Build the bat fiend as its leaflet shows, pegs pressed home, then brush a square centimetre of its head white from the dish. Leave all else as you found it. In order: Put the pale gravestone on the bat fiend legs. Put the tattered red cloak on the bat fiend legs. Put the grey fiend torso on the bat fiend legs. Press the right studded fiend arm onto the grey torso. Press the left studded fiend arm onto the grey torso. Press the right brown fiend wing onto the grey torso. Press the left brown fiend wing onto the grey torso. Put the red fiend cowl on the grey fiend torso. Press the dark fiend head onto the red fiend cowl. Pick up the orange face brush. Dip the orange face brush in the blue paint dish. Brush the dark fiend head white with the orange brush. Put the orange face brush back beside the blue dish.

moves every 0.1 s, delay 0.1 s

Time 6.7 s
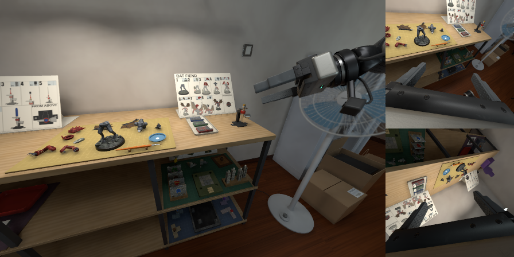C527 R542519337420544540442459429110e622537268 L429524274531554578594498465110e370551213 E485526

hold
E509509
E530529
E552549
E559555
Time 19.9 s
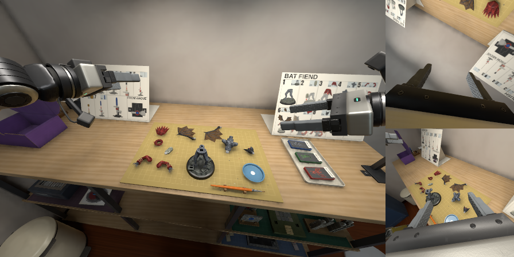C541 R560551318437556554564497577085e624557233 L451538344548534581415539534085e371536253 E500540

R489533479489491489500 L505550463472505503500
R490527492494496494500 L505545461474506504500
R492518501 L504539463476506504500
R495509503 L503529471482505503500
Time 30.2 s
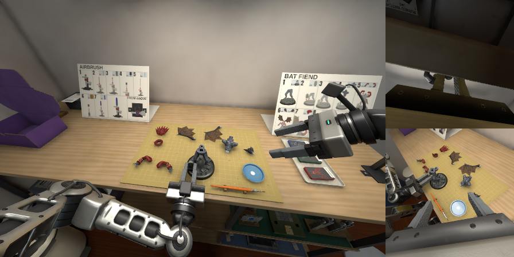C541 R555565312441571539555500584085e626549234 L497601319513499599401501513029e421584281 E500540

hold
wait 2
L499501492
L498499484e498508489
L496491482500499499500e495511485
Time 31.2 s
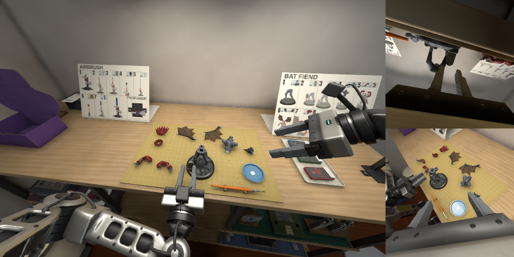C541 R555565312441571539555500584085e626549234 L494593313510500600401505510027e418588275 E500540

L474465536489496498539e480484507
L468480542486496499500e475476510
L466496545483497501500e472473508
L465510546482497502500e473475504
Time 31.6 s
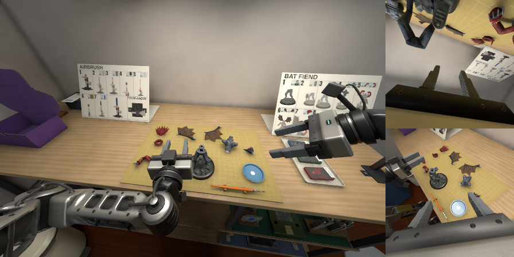C541 R555566312441571539555500584085e626549234 L483578328504516599400509502063e410581277 E500540

L466521545481498503500
L467529543482498503500
L469534540483498503500
L474536537485498504500
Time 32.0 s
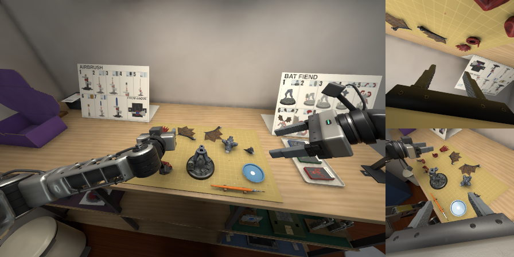C541 R555565312441571539555500584085e626549234 L469585348499542591400505497066e400571278 E500540

L478534532487499503500e500492506
L486525523492500502500
L492517514
L498509507
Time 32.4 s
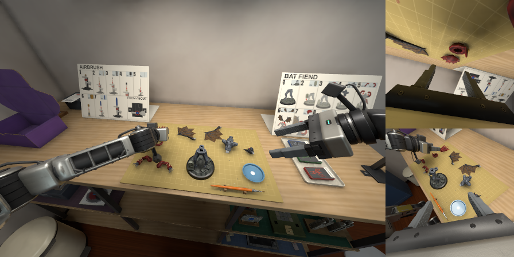C541 R555566312441571539555500584085e626549234 L459599362496557582400500495066e399568280 E500540

L500504503
hold
L500501500
hold
hold
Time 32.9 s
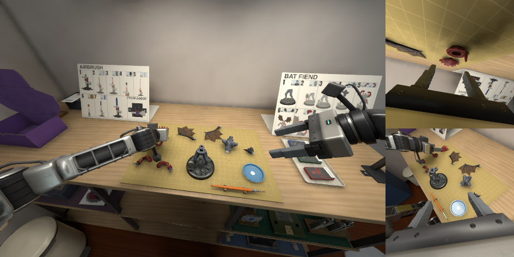C541 R555566312441571539555500584085e626549234 L458601364496558582400500495066e400569280 E500540

hold
L500503502
L500507505
L500511509500499500500
L500513512
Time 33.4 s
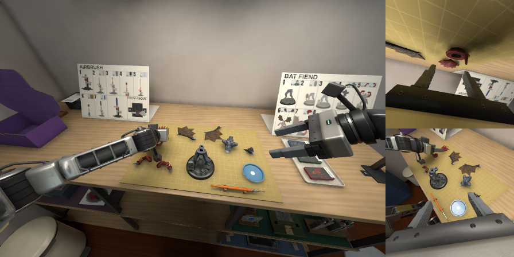C541 R555566312441571539555500584085e626549234 L458603365495558581400500495066e401569280 E500540

L500512513
L500510512
L499508510
L499506508
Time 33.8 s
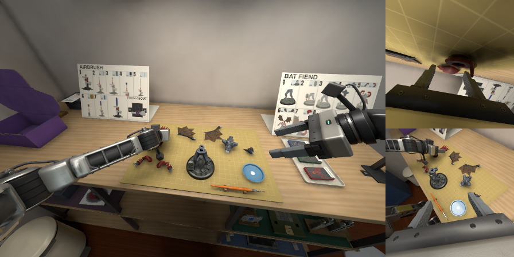C541 R555566312441571539555500584085e626549234 L458608371495558581400500494066e404571282 E500540

L500503505
hold
L500500501
L500500500500500500496
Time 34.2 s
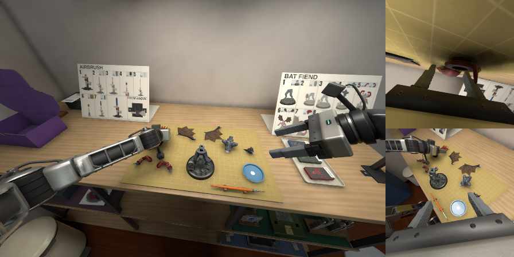C541 R555566312441571539555500584085e626549234 L458609373495558581400500494066e405572282 E500540

L500500500
L500500500500500500496
L499500500
L499500500500500500496
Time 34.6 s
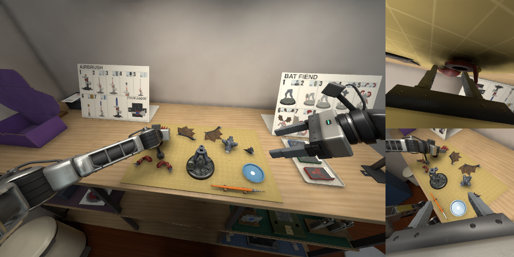C541 R555566312441571539555500584085e626549234 L458609373495558581400500494058e405572282 E500540

hold
L500500500500500500496
hold
L500500500500500500496
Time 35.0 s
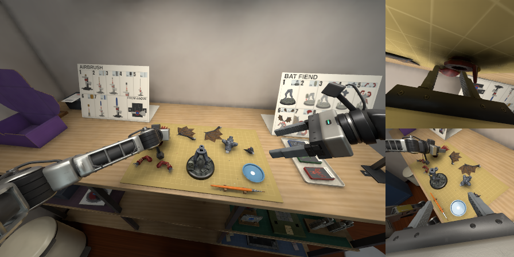C541 R555566312441571539555500584085e626549234 L458609373495558582400500494050e405572282 E500540

hold
L500500500500500500496
hold
L500500500500500500505
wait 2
L501492500
L501484500
L504478502498503497500e494487505
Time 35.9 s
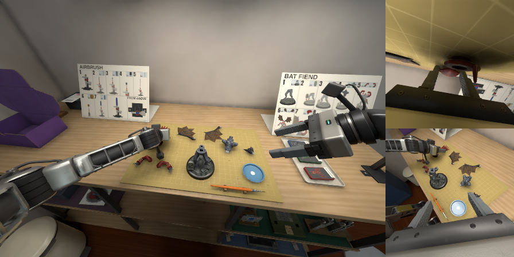C541 R555566312441571539555500584085e626549234 L458608373495558582400500494049e405571282 E500540

L509477503496508494500e490482505
L515479501493515491500e488482503
L520483497491521490500e487482501
L526483491489523491500e491480504
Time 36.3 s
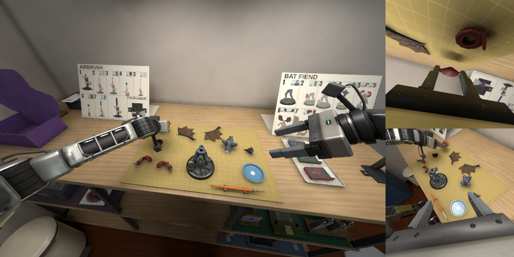C541 R555565312441571539555500584085e626549234 L462599373509562578400508506049e401565284 E500540

L530482486487522493500e498479509
L535481479484521498500
L539481472481519502500
L541483465479514507500
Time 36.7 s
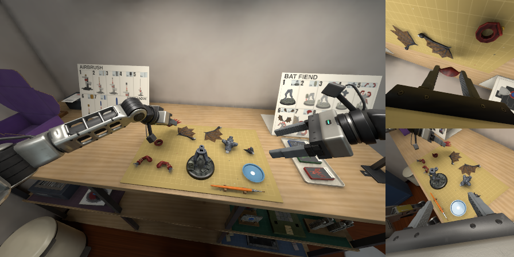C541 R555566312441571539555500584085e626549234 L474591367538573557408521534049e401556288 E500540

L540485461478509511500
L537488461477504514500
L532491462477499515500
L529494464478495516500
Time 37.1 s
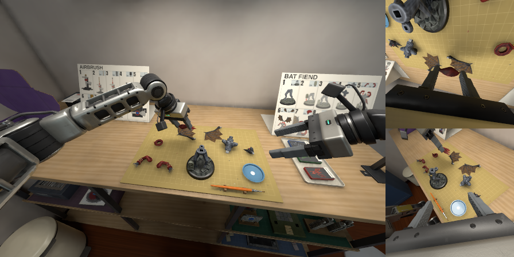C541 R555566312441571539555500584085e626549234 L491585352532591524411520541049e415548299 E500540

L525496467478493516500e549482514
L522499470479491515500
L518502473481489514500
L512505480484490512500
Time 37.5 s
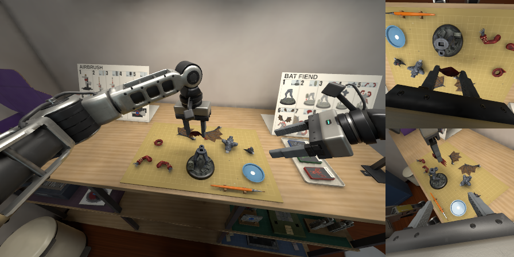C541 R555565312441571539555500584085e626549234 L503583337509599494404510527049e436541305 E500540

L507507488488492509500e526497500
L503506494493495505500e513494500
L501503498498497502500e503495500
hold
